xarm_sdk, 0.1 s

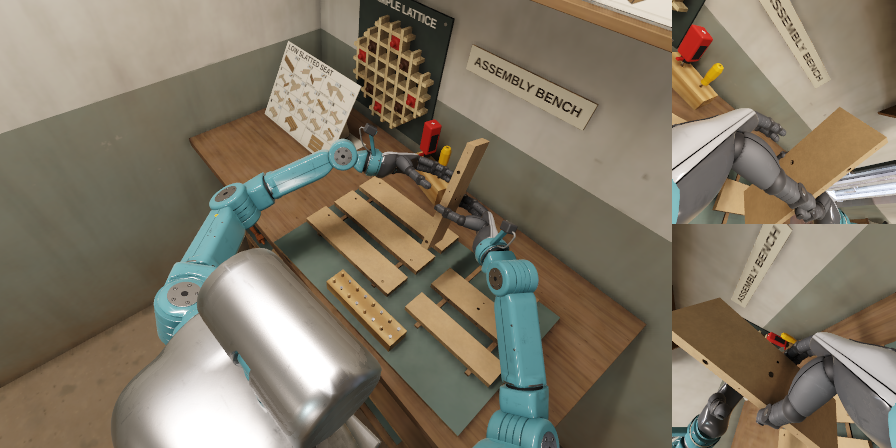R 627 52 316, 1 100 0, 93 -1 -37, 74, tips 16 2 125, 24 91 125, 6 91 125. L 642 104 348, -1 -100 1, -93 1 38, 93, tips 15 7 124, 23 -100 125, 6 -101 125. Base. Camera 18 -170 959, 47 44 -77, 68 -73 0
right.set_servo_cartesian([627.1, 52.4, 315.8, -89.4, -68.1, -1.2])
right.set_gripper_position(652)
right.move_thumb(15.6, 2.4, 124.5)
right.move_index(24.0, 91.0, 125.5)
right.move_middle(6.4, 91.2, 125.1)
left.set_servo_cartesian([641.6, 103.7, 348.4, 88.8, -67.9, 0.7])
left.set_gripper_position(824)
left.move_thumb(15.2, 7.1, 124.4)
left.move_index(23.3, -100.5, 125.3)
left.move_middle(6.0, -101.3, 125.3)
base.move(0.0, 0.0, 0.0)

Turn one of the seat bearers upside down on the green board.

right.set_servo_cartesian([627.1, 51.9, 316.4, -89.4, -68.1, -1.2])
right.set_gripper_position(520)
right.move_thumb(18.5, 37.3, 120.5)
right.move_index(22.8, 72.0, 125.2)
right.move_middle(6.2, 74.2, 123.1)
left.set_servo_cartesian([641.4, 74.7, 348.5, 87.8, -68.3, 2.2])
left.set_gripper_position(823)
left.move_thumb(15.2, 7.0, 124.4)
left.move_middle(6.1, -101.2, 125.3)
base.move(0.0, 0.1, 0.0)
